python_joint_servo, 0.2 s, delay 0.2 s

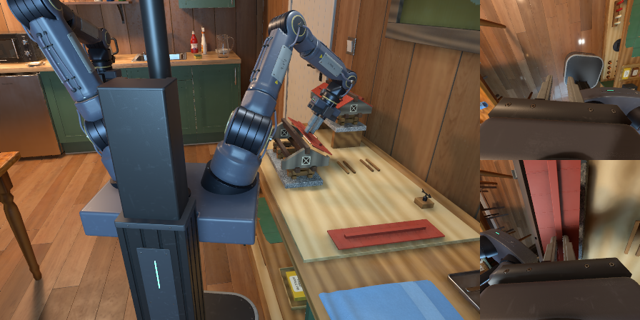R joints 3 39 -55 84 30 85 -74, 391 -410 166, -13 49 -86, 22 -84 -50, 11. L joints 20 -7 9 114 -20 71 -5, 316 327 283, 0 0 -100, 0 -100 0, 29. Torso joints 539. Base. Camera -772 -266 610, 89 10 -44, 10 -99 -1
right.servo_j([0.057, 0.684, -0.953, 1.466, 0.530, 1.488, -1.290])
right.gripper.move(0.011)
left.servo_j([0.342, -0.124, 0.155, 1.982, -0.344, 1.231, -0.083])
left.gripper.move(0.029)
torso.move(0.539)
base.move(0.000, 0.000, 0.000)

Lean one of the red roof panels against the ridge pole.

right.servo_j([0.040, 0.701, -0.964, 1.503, 0.552, 1.453, -1.306])
right.gripper.move(0.000)
left.servo_j([0.342, -0.125, 0.156, 1.981, -0.344, 1.233, -0.083])
